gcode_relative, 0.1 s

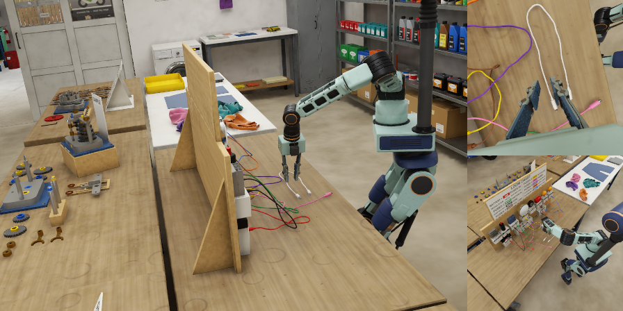R 439 252 68, 8 -21 -97, -94 -35 0, 28. Base. Camera 230 2095 855, 22 -91 -34, -98 -20 -10

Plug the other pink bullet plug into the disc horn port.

G91 G1 X-2.1 Y-3.2 Z6.5 A-1.0 B-0.2 C-3.4 S27.5
